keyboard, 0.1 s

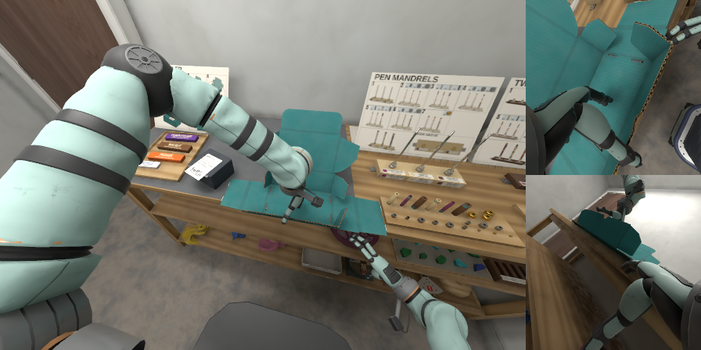R 279 599 184, -38 70 60, -37 -71 60, 81, tips 13 -31 89, 18 110 90, 3 111 91. L 71 469 271, -23 91 -35, -50 -42 -76, 81, tips 12 15 101, 17 -90 104, 3 -94 103. Base. Camera 1354, -3 74 67, 100 4 0

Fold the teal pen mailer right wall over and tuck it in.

R> r2 w4 L> f4 s1
